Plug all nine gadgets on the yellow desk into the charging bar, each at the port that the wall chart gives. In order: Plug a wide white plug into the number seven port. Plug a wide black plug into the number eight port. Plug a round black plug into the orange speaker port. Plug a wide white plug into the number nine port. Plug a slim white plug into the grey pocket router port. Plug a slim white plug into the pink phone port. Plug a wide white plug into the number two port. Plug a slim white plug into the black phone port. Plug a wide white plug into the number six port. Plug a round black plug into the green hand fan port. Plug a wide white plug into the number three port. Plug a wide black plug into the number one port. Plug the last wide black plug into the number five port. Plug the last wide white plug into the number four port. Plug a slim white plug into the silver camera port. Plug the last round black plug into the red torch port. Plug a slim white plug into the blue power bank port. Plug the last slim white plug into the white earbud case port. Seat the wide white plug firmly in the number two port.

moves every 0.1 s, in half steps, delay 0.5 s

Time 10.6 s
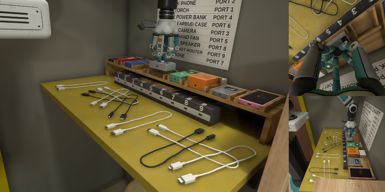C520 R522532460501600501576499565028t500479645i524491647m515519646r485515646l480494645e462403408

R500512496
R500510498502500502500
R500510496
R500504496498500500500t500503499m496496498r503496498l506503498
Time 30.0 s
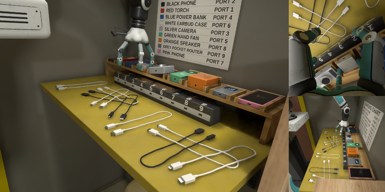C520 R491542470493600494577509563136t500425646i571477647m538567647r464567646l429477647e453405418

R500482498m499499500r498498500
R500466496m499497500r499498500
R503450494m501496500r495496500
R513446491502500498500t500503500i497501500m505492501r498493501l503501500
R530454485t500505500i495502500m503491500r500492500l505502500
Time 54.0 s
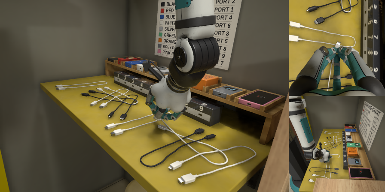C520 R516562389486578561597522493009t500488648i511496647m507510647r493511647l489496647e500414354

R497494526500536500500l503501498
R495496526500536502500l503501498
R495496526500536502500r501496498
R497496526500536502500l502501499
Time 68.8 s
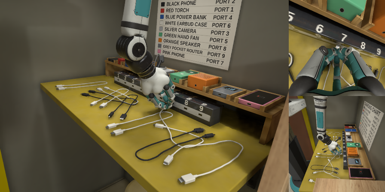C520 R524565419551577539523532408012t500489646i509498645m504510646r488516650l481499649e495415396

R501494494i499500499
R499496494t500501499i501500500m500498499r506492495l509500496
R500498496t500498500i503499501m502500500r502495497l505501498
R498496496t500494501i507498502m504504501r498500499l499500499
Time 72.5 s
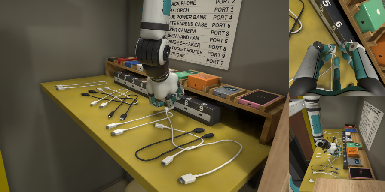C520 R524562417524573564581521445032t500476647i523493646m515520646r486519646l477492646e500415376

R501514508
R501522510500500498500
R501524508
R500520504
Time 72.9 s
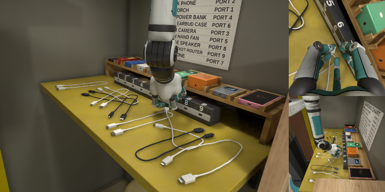C520 R525563417521573565583521449032t500476647i523493646m515520646r486519646l477492646e500416375

R502514500t500502500i499500500m500500501r501499500l501501500
R499514494500502500500t500505500i495502500m498497501r503496500l505502500
R495518487t500508500i492503500m496495501r504494501l507504501
R497518490t500506500i490503500m496494500r503493501l507506501
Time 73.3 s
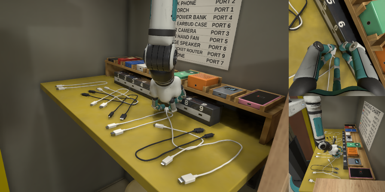C520 R525567419521573565583521449032t500476647i523493646m513519646r486519646l477492646e501420377

R498514496t500505500i495502500m497495500r498496502l500506502
Ri497501499m498497499r495497501l498507501
R500510502t500505498i495501498m495495497r497494499l501508499
Rt500503499i498500500m497498499r495497501l498507501
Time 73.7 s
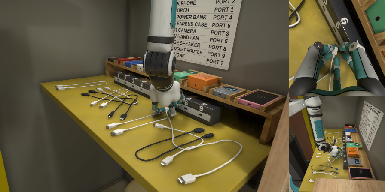C520 R525570418522573565583521448025t500479647i521493647m513517647r492517645l483490645e501423376

R498510502t500503498i499500499m497498498r495497500l498507500
R500510500t500507497i496502497m495495496r499494498l502508498
Rt500504500i498501501m497498500r497497502l498507502
Rt500502499i500500501m498500499r496499501l497506501
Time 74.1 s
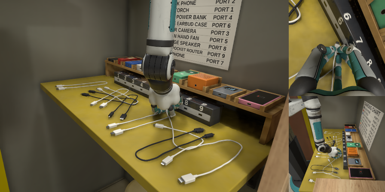C520 R525571417522573565583521448016t500483648i514496646m511513647r497513645l490489645e502424375

Rt500506497i496502498m495496497r499495498l502507498
Rt500505499i499501501m497498500r497498501l498506502
Rt500504498i498501499m497499499r498498500l498506500
Rt500507496i494503497m495495496r501494498l502507498
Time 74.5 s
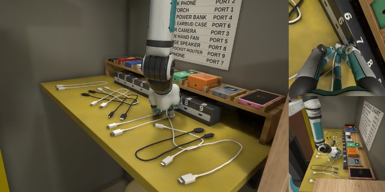C520 R525571417522573565583521448011t500484647i510496645m509510646r497510644l491490644e502424375

Rt500502498i501500500m497498499r498499501l498506501
Rt500505498i497502499m496497498r499497499l499506500
Rt500509497i493503497m493494496r501494497l504508498
Rt500509496i493504496
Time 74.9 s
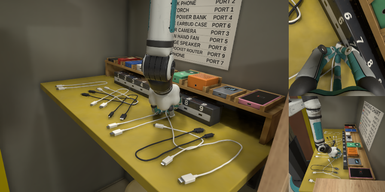C520 R525571417522573565583521448011t500485648i510496646m509510647r496510645l491491645e502424375

hold
Rt500502499i501501501m498500500r498500502l498505502
Rt500505498i498502499m497498498r499498500l499505500
Rt500508496i494503496m494494495r502494497l503507497
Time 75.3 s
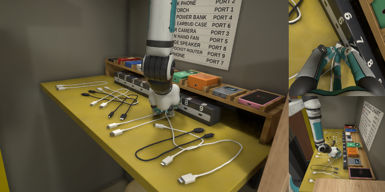C520 R525571417522573565583521448010t500484648i509496646m509509647r496509646l491491645e502424375

Rt500503498i501501500m498499499r498500500l498505501
R502506500t500505497i497502498m496497498r500497499l500506500
R502500500t500508496i493503497m494494496r503494497l504507498
R500494500t500509496i492504496m493493495r503493496l504507497
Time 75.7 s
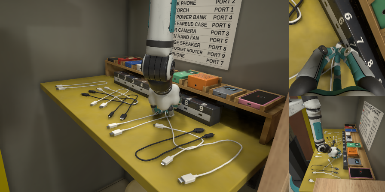C520 R525571417522573565583521448009t500485648i509496647m509510647r496509646l492492645e502424375

R500488500t500509496i493504496m493493495l505507497
R500478500t500508496i493503496m494492495r505492495l507506496
R498470500t500507497i495502497m495493496r504493496l506505497
R496468496t500502500i504499501m499499500r499500501l500503501
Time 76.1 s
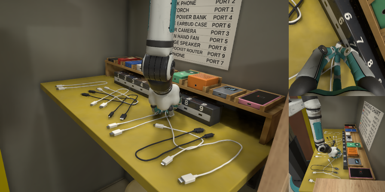C520 R525571417522573565583521448009t500485648i508496646m508509647r496508646l491492645e502424375

R497470492r498500501
R497482494l500503500
R498494498r500499499l502502499
hold
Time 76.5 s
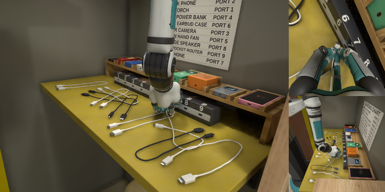C520 R525568417522573564583521448007t500487647i506497646m507509647r495509646l490494646e501420375

hold
hold
Rr501498499l503502499
R498498500500502500500r501497499l503502498
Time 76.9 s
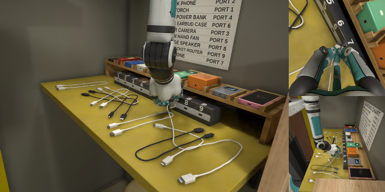C520 R525563416522573564583521448010t500487648i509497646m508511648r493510648l488496648e501416375

R496498498500504502500
R493496495500510504500l503503497
R489494495499516506500r500496498l504503497
R485494494499520508500
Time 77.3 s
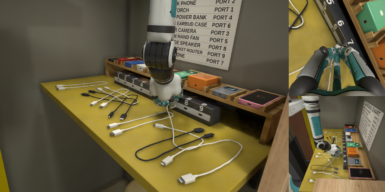C520 R525563416522573565583521448010t500487648i510497646m508511648r494510647l489496648e501416375

R485496494499522510500
R485496494499524510500
R488496497499526508500r500495498
R492500499501530506500l505504498
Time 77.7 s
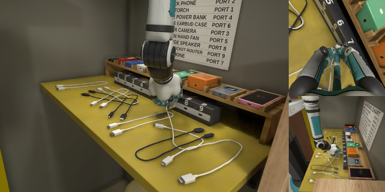C520 R524563416524574563579523443009t500487648i510497646m508511648r494510647l489496647e500415375

R495502506502532502500
R497504508500532500500l505504497
R499504510500532500500r500494498
R499504508500528500500r500494497
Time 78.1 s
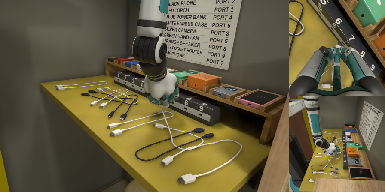C520 R521562414529576558566527430009t500487648i510497646m508511648r494510647l489496647e499412378

R500504504500520498500
R500502500500514500500r500494497l506505496
Rr500494497
hold
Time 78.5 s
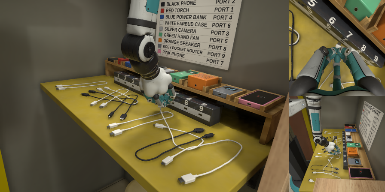C520 R521563415541577550547529417009t500487648i510497646m508511648r494510647l489496647e498413386

Rr499494498
R498498500
hold
Rl507505495
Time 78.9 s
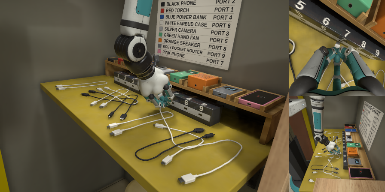C520 R522564416547577544535529411009t500487648i510497646m508510648r495509646l489496647e497414390

Rr498494499
Rl508505495
Rr497495499
hold
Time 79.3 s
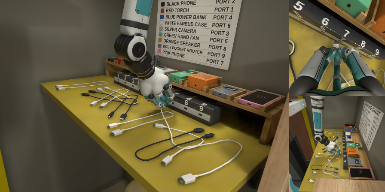C520 R522564416547577544535529411008t500487648i510497646m508510648r495508646l489496647e497414390

Rr496495499
R498498498500498498500l509506494
R496498500498492498500
R490496501498486500500r495496499l510506494
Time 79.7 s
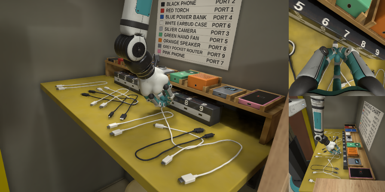C520 R522564416547577544535529411008t500487648i510497646m508510648r496508646l488496647e497414390

R488492501498476500500
R484492500498470498500
R482492500498466498500r494495500l511506494
R482492500498466498500r494495500
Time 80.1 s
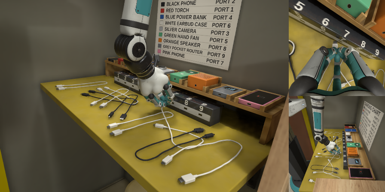C520 R521564416547576544537529411008t500487648i510497646m508510648r496508646l488496647e497414390

R484490502498466498500l512506493
R484492502498466498500
R484494502500466498500
R485498504500466498500l512506492
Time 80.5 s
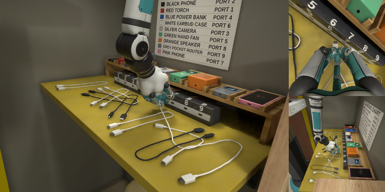C520 R518563417539577551553527419008t500487648i510497646m508510648r495508646l488497647e498413385

R487502505500466498500r493495500
R485508506498464498500l513506491
R487510507498466496500
R487510507500466496500l513506491
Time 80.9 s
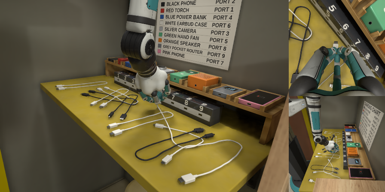C520 R515561418526577558573524436008t500487648i510497646m508510648r495509646l488497648e499411381

R487510507500466498500r493494499
R487510505500468498500r500496498l503502498
R490512503500470498500r504498498l494498504
R492514499500474498500r507501499l492497506
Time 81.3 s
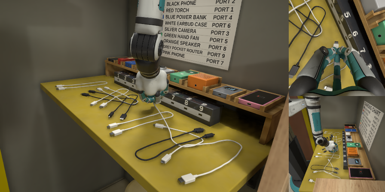C520 R511563419511577563588522457009t500487648i510497646m508511648r495509647l489496647e499413379

R495518493500484498500r507501499l492497506
R497518488r505499499
R499514488500498500500r504499498
R499510494t500501498i501500500m500501499r499501499l491498503
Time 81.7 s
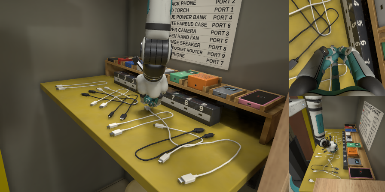C520 R508565421497577564596520480011t500487648i511497647m507510648r487507648l499500641e500416379

R498504500t500498498i504499500m501504499r494504500l488497503
R498498504t500502498i501500500m499500499r496501501l491499503
R498492504t500499499i503499500m500502499r493505502l492499502
R498486502r493505502l493499502
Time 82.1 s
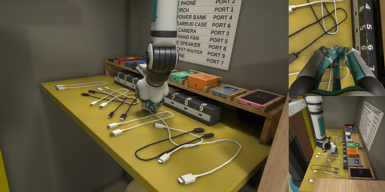C520 R508569419491577563598519490009t500486649i511496647m508510648r495509647l497498644e501420378

R498480500t500495500i505499500m502504500r492508502l490498502
R496476498t500492500i508498500m504507500r494507501l491497501
R494474495t500492500i508498500m505507500r497506500l492497500
R494480495i506498500
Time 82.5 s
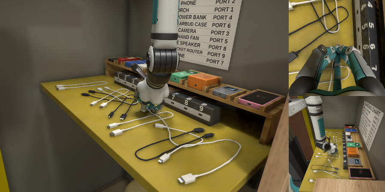C520 R508569419491577563598519491012t500485647i513495647m509512647r494510645l490496645e501420378

R496490498l498499500
hold
R498498498
hold
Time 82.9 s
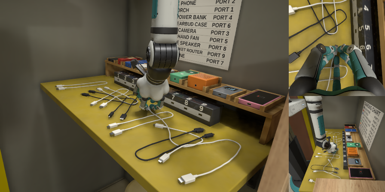C520 R508565419491577563598519490026t500479647i519494647m511516646r486518647l480494647e500415378

R498498500500498500500
R500502502500492500500
R504508504498484500500
R506512505496476500500
R506516505496474500500
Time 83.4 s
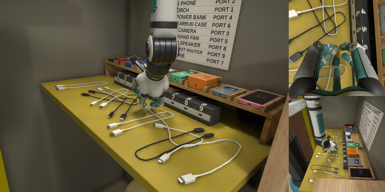C520 R507563419491577563598519491033t500475647i523493647m514520647r486520647l477492647e500414377

R504518504498480500500
R502516502498488500500
R500512500
R498510496500498500500t500503500i497501500m498498500r501498500l503501500
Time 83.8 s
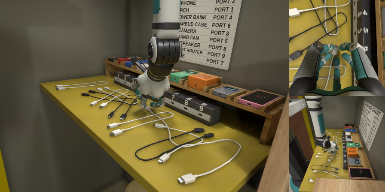C520 R508565419485578561598519499033t500475647i523493647m514520647r486520647l477492647e500416379

R501514488t500507500i494502500m496495500r504495500l506502500
R504516486t500510500i490503500m494492500r505492500l508503500
R503512490t500506500i494502500m497496500l503503501
R498508496t500506500i494502500m497495500l501504502
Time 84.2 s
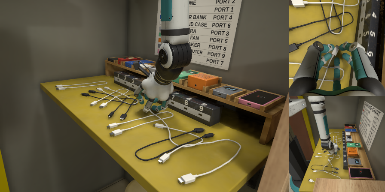C520 R508569420478579557597519512033t500475647i523493647m514520647r486520647l477492647e500420380

R498506498t500502499i497501499m498498499r496499501l498503501
R498506498t500506497i492502496m495494496r499496498l502504498
R498506498t500508496i490503494m493491494r501493497l505505497
Rt500507497i493502496m494493496r500494498l503504498
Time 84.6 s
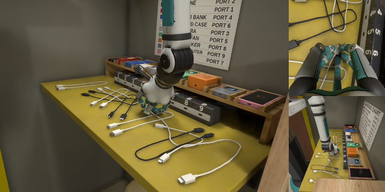C520 R509571418477579557597519512018t500483647i517495647m511515647r494514645l487493645e501423379

hold
Rr499496499
hold
Rt500499500i502500502m500502500r496501503l496501503
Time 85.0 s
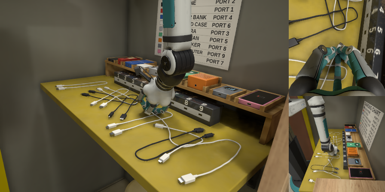C520 R509572418477579557597519512011t500486646i511496645m509511646r496511644l491494644e501423378

Rt500501500i503499502m499500500r495501502l495501502
Rt500504498i498501499m496496498r498498500l500502500
R496500500t500507497i495502497m494494496r499496499l502503499
R496494500m494494496r500496499l502503499
R498488498r500495498
R498480498
R496474500t500506497i495502497m495494496l504502497
R498470502i494502497m494493496r502494497l505503497
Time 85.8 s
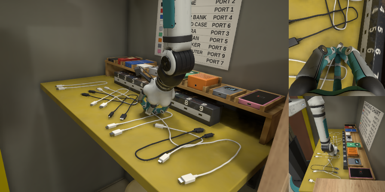C520 R510572418477579557597519512010t500486647i510496645m510511647r497510644l491495644e501423378

R498468502
R498474502t500504498i498501499m496496497r501496498l503502499
R496486502t500503499i499500500m498497498r500498499l501501500
Rt500500501i503499502m500500501r497502501l496500502
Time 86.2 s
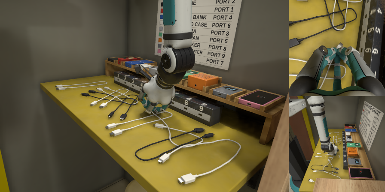C520 R509569418477579557597519512008t500488646i509497645m508510646r495510645l490496645e501419378

Rt500501500i501500501m499499500r498500501l499500501
Rt500505497i496501498m496495497r502495498l504502498
Rt500508495i491503495m493491494r505492495l509503495
hold
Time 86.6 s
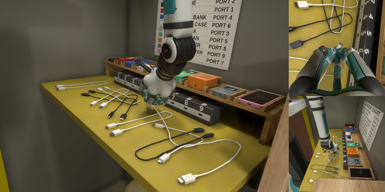C520 R509563418477579557597519512008t500488646i508497645m507510646r495510645l490496645e500415379

hold
Rt500505498i496501498m497495497r503495498l504503498
Rt500503499i498500499m498496498r501496499l502502499
R500498498500502498500i499501499
